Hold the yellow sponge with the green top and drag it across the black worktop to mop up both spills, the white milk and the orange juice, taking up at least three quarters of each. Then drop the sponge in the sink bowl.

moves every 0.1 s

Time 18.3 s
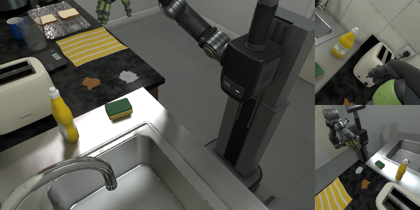C545 R463603466500600500419500441084t516498613i525600610m507602614r489602610l471598591e519616517

R501499499
R501503494500497500500
R501509486500491500500
R501515479500486500500
R501518474500483500500
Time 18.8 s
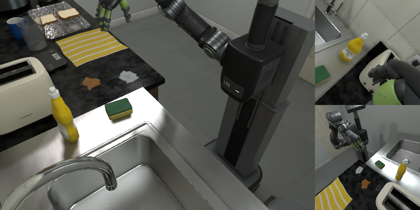C545 R464608459500600500428500430084t516498613i525600610m507602614r489602610l471598591e518617517

R501520473500482500500
R501520473500482500500
R501520473500482500500
R501520473500482500500
R502521473499482500500
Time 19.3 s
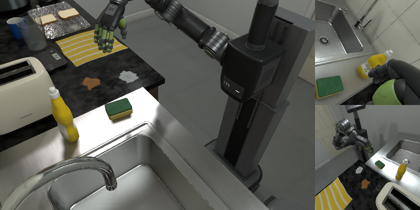C545 R464619445500600501455501411084t516498613i525600610m507602614r489602610l471598591e515619514

R502522474499481500500
R501522475500481500500
R501523476500482500500
R501524476500482500500
R501524478499482500500
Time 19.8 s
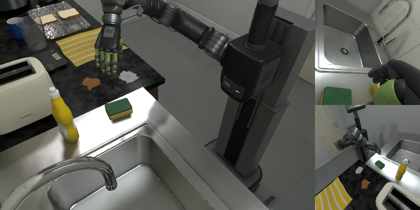C545 R464631433500600500488500401084t516498613i525600610m507602614r489602610l471598591e511619509

R501525479500482500500
R501527480500482500500
R502528482500482500500
R502529485499482500500
R501530488499482501500e490512486
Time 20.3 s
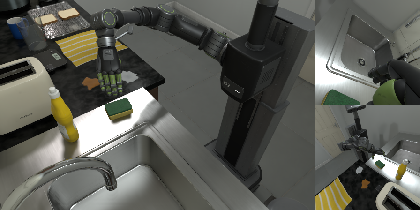C545 R464646423501600500521500402084t516498613i525600610m507602614r489602610l471598591e507621501

R501531491500482501500
R501529494500483500500
R501524497500486500500
R502515499500491500500
R502506500
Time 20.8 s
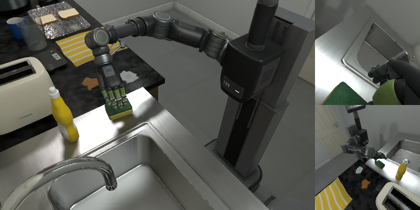C545 R464659421500600500544500410084t516498613i525600610m507602614r489602610l471598591e504626495

hold
hold
hold
hold
R502498500
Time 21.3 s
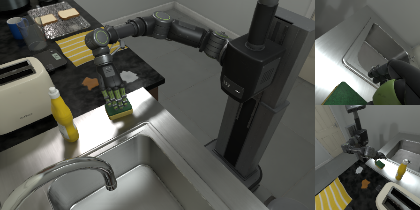C545 R464659421500600500544500410084t516498613i525600610m507602614r489602610l471598591e503626495

hold
hold
hold
R502508499t500501500r500499500l500499500
R502517499t500506501i500497501m500498500
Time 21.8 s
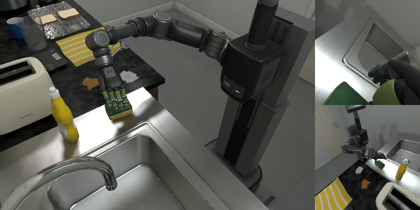C545 R465661421500600500544500410084t516499613i525600610m507602614r489601610l471597591e504626495

R501525500t500501500i500499500
R501527500t500507501i500497501
R502524500t500498500i500501500l501499501
R502518500
R501509500t500497499
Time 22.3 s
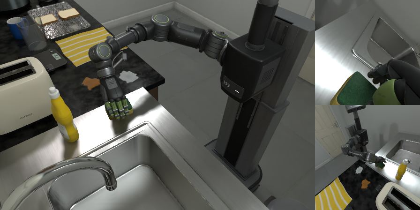C545 R465673421500600500544500410083t516500614i525599610m507600614r489601610l471596592e503630497

Rl500501500
R501499499
hold
Rt500503500i500497501m500497500r500493501l500498501
Rt500508500i500492502m500492500r500488501l500494503
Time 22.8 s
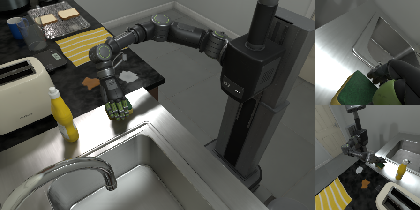C545 R465673421500600500544500410080t516501613i525597611m506599614r489597611l471594593e503630497

R501500500t500512500i500489503m500488500r500486501l501490504
Rt500512500i500490502m500488500r500494500l500496502
Rt500502500i500501500m500499500r500499500
Rt501510500i500498501m500499500r500498500l500499500
Rt501518498i499493501m500497500r500497500
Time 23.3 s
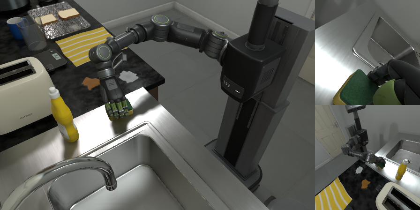C545 R464673421500600500544500410061t516513613i525589613m506589614r489588611l472586596e503630497

R502498500t501524497i499489502m500494500
Rt501521496i499489501m500493500r500495500l500498501
Rt501517496i500489500m500492499r500493500l500495502
Rt501510498i500492500r500492500l500494502
R501498500t500505499i500495500r500492500l500494501
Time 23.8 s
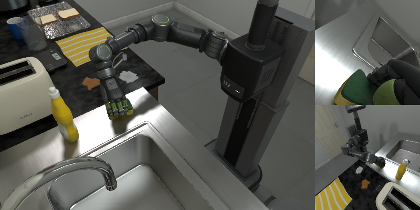C545 R465673421500600500544500410040t517525612i524581613m506582614r489582611l472580598e503630497

R501497500t500502500i500498500m500497500
R501490502500504501500t500501500i500499500m500498500
R502483505500508500500t500501500m500499500
R505478515500513500500t500501500i500499500
R507477525500516500500i500499500
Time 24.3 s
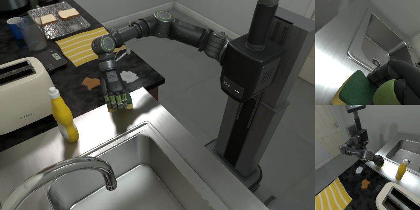C545 R465666426500600500531500405048t516517613i525582613m506581614r489579611l472578598e505629502

R509482534500518500500t500503499
R509489537500518500500t500503499i500499500
R509495538500518500500
R510499539500518500500t500504500i500499500m500500501
R510500539501518499500
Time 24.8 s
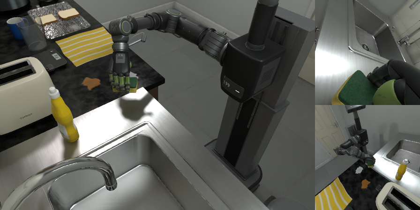C545 R469662444499600499501499400051t516515613i525583613m506582614r489579611l472578598e517636523

R509499539501518499500m500499500
R509499539501518500500
R509500539500518500500
R509503538500518500500e530522516
R509508537501518499500t500506500
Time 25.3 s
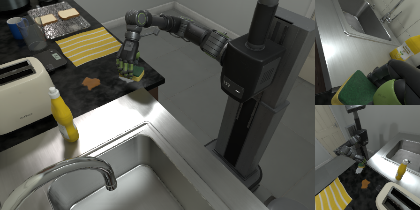C545 R473663465500600499468499405052t516514613i525583613m506582614r489579611l472578598e532649534

R508517533501518499500t500507500
R507523526500517500500
R505524518501515500500
R503521510501511500500t500505500
R501516504500507500500
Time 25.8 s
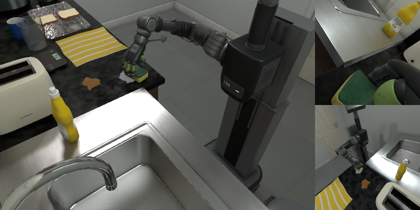C545 R476674478500600500442500419052t516515614i525583613m506582614r489579611l472578598e548658539

R500511501500505500500
R500505500t500505499
hold
hold
R493502499
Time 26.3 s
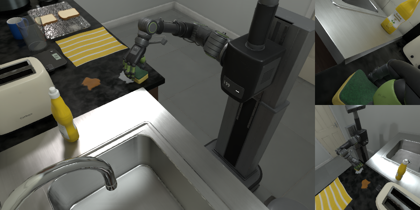C545 R476676478500600500439500421052t516515613i525583613m506582614r489579611l472578598e550659539

R485503498500501500500t500506500
R477502497t500508500i500497501
R472501496t500509500m500498500
R469501494500501500500t500509499
R469501492t500507499i500498500m500499500
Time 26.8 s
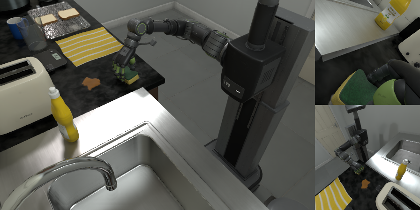C545 R465677477500600500438500422050t517516614i525583614m506581614r489578611l472578598e540654537

R470501490t500506499
R471501489500501501500t499505500i500499500
R471501489500502501500t499505500
R471501489t499505500
R471501489500501500500i500499500
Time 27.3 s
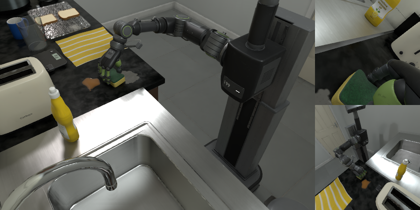C545 R448677471500600500436500423051t516514614i525583614m506581614r489578611l472578598e528646532

R470501489500501500500t500505499
R471501489
R471501490500501501500
R470501490500502501500
R470500491
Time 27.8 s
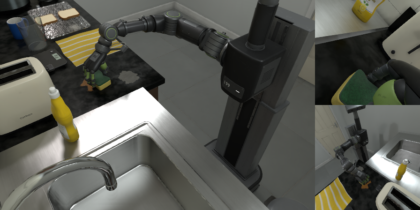C545 R433677466501600500434500424052t517514613i525583613m506581614r489578611l472578598e517638523

R470501493
R470501494500501501500
R474500496
R479500497500501501500
R487500498
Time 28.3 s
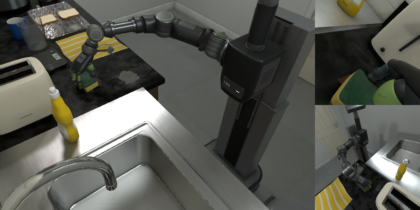C545 R421677464500600500434500425052t517514613i525583613m506581614r489578611l472578598e508633510

hold
hold
hold
R503491495500501500500
R507480488
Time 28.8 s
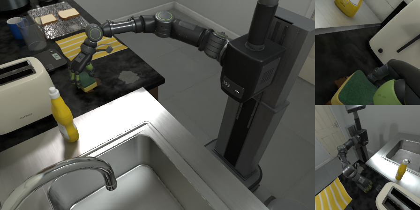C545 R420675463500600500433500426052t517514613i525583613m506581614r489578611l472578598e508633509

R514470478500501500500
R522466470500501500500
R527470462500501500500
R530478457500502500500
R531488454500502500500
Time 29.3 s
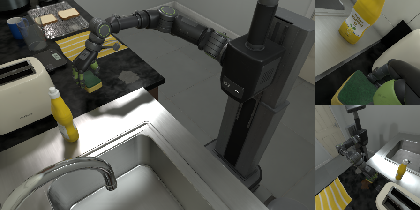C545 R432661445500600500431500428052t517514613i525583613m506581614r489578611l472578598e510627511

R532495453500502500500e499495496
R532498453e497495492
R532499453500501500500e496493489
R532499452499502500500
R533499452
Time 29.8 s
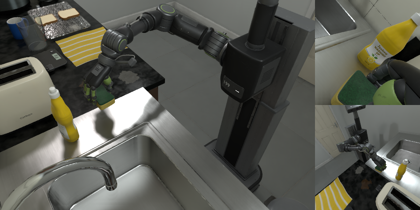C545 R449661420500600500428500430052t517514613i525583613m506581614r489578611l472578598e508623506

R532499452500502500500
R531499452
R528499451500501500500e495488467
R525499450499502500500e495491462
R521500448
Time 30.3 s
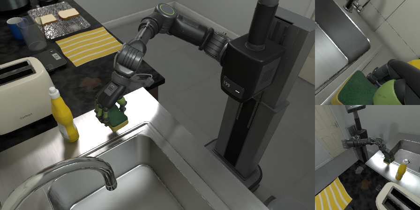C545 R462661397500600500427500432052t517514613i525583613m506581614r489578611l472578598e506616490

R518499446499502500500
R513500445
R511503445500501500500
R509510447500502500500e508510447
R508519450e509517449
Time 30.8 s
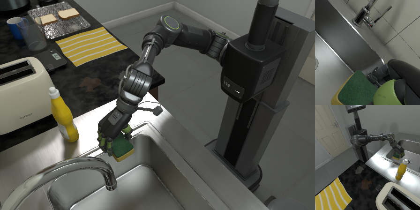C545 R470664366501600501424501435052t517514613i525583613m506581614r489578611l472578598e508615462

R506532457499502501500i500499500e509522455
R505541466
R503549478499502501500
R501552487
R500553492499502501500
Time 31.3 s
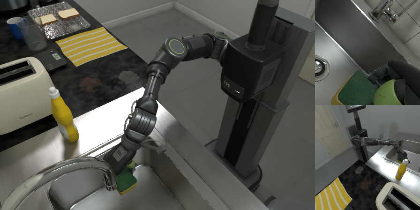C545 R472685353500600500423500437052t517514613i525583613m506582614r489578611l472578598e513627444

R501550495
R501539498500501500500e502523492
R501526499500501500500
R500512500
R501503500
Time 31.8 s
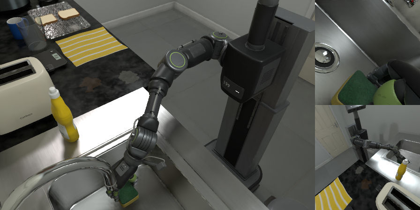C545 R472703351500600500421500438052t517514613i525583613m506582614r489578611l472578598e514637440

hold
hold
hold
hold
R500499501
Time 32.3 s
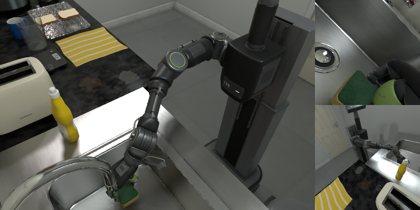C545 R472703351500600500421500438052t517514613i525583613m506582614r489578611l472578598e514637440

hold
hold
hold
Rt500504500i500501500m500502500r500501501l500502500
Rt499496501i500507499m500509501r500507501l500509498
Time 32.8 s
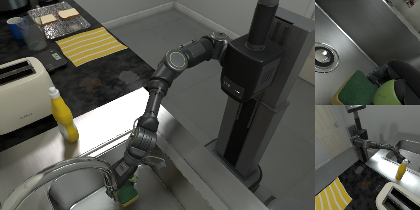C545 R472703351500600500421500438054t517513613i525584613m506583614r489580612l472579598e514637440

R501498500t499487500i500514497m500517500r500520500l499516495
Rt500486500i500515497m500518500r500520498l500513495
Rt500488499m500512499r500515497
Rl500506497
Rt500498500r500503499
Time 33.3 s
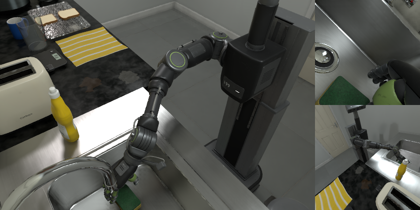C545 R472703351500600500421500438084t516498613i525599610m507602614r489600611l471595592e514637440

hold
hold
hold
hold
R501498500
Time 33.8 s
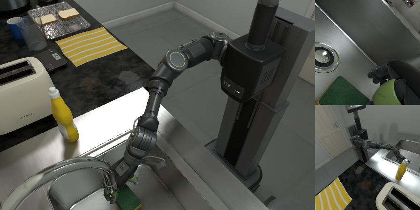C545 R472703351500600500421500438084t516498613i525599610m507602614r489602610l471597591e514637440

hold
hold
R501494501
R501485501
R501472500
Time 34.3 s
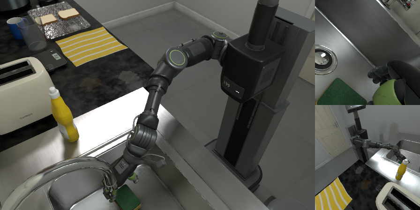C545 R472700351500600500421500438084t516498613i525599610m507602614r489602610l471597591e514635441

R501459500
R501451500
R501447501e502480504
R503445503e501481506
R505445507
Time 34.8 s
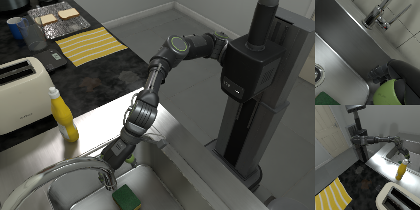C545 R472676351500600500421500438084t516498613i525599610m507602614r489602610l471597591e515625444

R509447512
R514453517
R515462519
R512473516
R507484510e498493510
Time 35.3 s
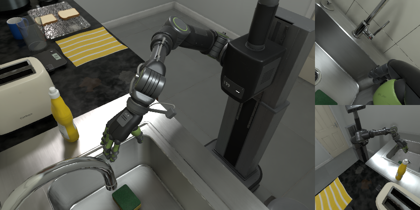C545 R477653359500600499421499438084t516498613i525599610m507602614r489602610l471597591e514612453

R504493504
hold
hold
hold
hold
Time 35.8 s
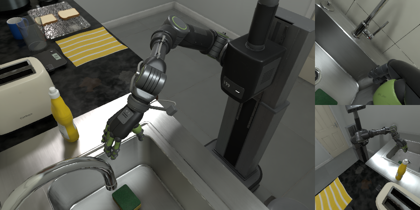C545 R478652360500600500421500438084t516498613i525599610m507602614r489602610l471597591e514612454

hold
hold
hold
hold
hold
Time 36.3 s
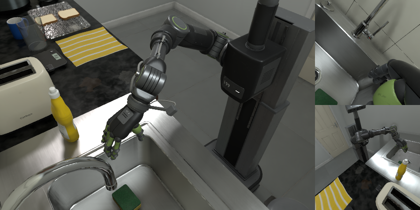C545 R478652360500600500421500438084t516498613i525599610m507602614r489602610l471597591e514612454

hold
hold
hold
hold
hold
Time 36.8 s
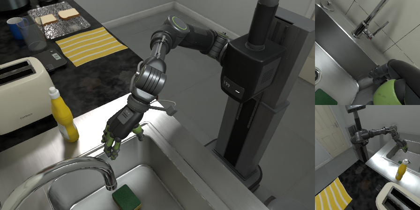C545 R478652360500600500421500438084t516498613i525599610m507602614r489602610l471597591e514612454

done
